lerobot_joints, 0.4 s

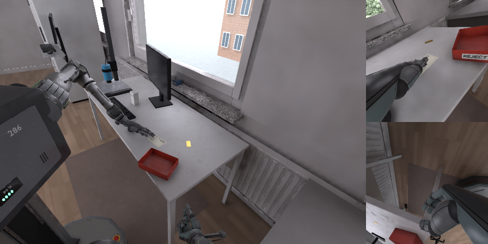R joints 52 -8 25 54 -83 75, 628 155 -1, -39 92 0, 0 0 -100, 24, tips 18 35 148, 28 77 149, 8 77 149, -12 48 79, -25 46 71. L joints -56 75 120 8 -19 90, 231 583 10, 7 -25 -97, -91 -42 4, 35, tips 66 -124 89, 32 -171 115, 5 -182 121, -21 -172 116, -47 -144 104. Torso joints 722. Camera 620 -275 812, -7 82 -57, 99 11 4
{"right_j1.pos": 52.1, "right_j2.pos": -8.3, "right_j3.pos": 25.1, "right_j4.pos": 54.0, "right_j5.pos": -83.1, "right_j6.pos": 75.3, "right_grip.pos": 21, "right_thumb_x.pos": 18.1, "right_thumb_y.pos": 34.7, "right_thumb_z.pos": 148.3, "right_index_x.pos": 28.0, "right_index_y.pos": 77.0, "right_index_z.pos": 149.2, "right_middle_x.pos": 7.5, "right_middle_y.pos": 76.8, "right_middle_z.pos": 148.8, "right_ring_x.pos": -11.8, "right_ring_y.pos": 47.7, "right_ring_z.pos": 78.7, "right_little_x.pos": -25.5, "right_little_y.pos": 46.5, "right_little_z.pos": 71.3, "left_j1.pos": -56.1, "left_j2.pos": 75.0, "left_j3.pos": 120.1, "left_j4.pos": 7.5, "left_j5.pos": -19.3, "left_j6.pos": 90.1, "left_grip.pos": 31, "left_thumb_x.pos": 65.9, "left_thumb_y.pos": -123.7, "left_thumb_z.pos": 88.7, "left_index_x.pos": 32.0, "left_index_y.pos": -170.6, "left_index_z.pos": 115.2, "left_middle_x.pos": 5.1, "left_middle_y.pos": -182.2, "left_middle_z.pos": 121.0, "left_ring_x.pos": -21.2, "left_ring_y.pos": -172.2, "left_ring_z.pos": 116.2, "left_little_x.pos": -47.1, "left_little_y.pos": -144.4, "left_little_z.pos": 104.0, "t1.pos": 721.9}

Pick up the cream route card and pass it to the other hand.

{"right_j1.pos": 52.2, "right_j2.pos": -8.3, "right_j3.pos": 25.0, "right_j4.pos": 54.0, "right_j5.pos": -83.1, "right_j6.pos": 75.2, "right_grip.pos": 22, "right_thumb_x.pos": 18.2, "right_thumb_y.pos": 34.7, "right_thumb_z.pos": 148.4, "right_index_x.pos": 28.1, "right_index_y.pos": 77.1, "right_index_z.pos": 149.2, "right_middle_x.pos": 7.5, "right_middle_y.pos": 76.7, "right_middle_z.pos": 148.2, "right_ring_x.pos": -11.6, "right_ring_y.pos": 47.7, "right_ring_z.pos": 79.0, "right_little_x.pos": -25.1, "right_little_y.pos": 47.2, "right_little_z.pos": 71.0, "left_j1.pos": -54.8, "left_j2.pos": 73.1, "left_j3.pos": 119.3, "left_j4.pos": 11.5, "left_j5.pos": -19.5, "left_j6.pos": 84.7, "left_grip.pos": 31, "left_thumb_x.pos": 66.0, "left_thumb_y.pos": -123.6, "left_thumb_z.pos": 88.7, "left_index_x.pos": 32.1, "left_index_y.pos": -170.6, "left_index_z.pos": 115.2, "left_middle_x.pos": 4.9, "left_middle_y.pos": -182.3, "left_middle_z.pos": 120.8, "left_ring_x.pos": -20.9, "left_ring_y.pos": -171.6, "left_ring_z.pos": 116.5, "left_little_x.pos": -47.5, "left_little_y.pos": -146.6, "left_little_z.pos": 101.0, "t1.pos": 721.9}
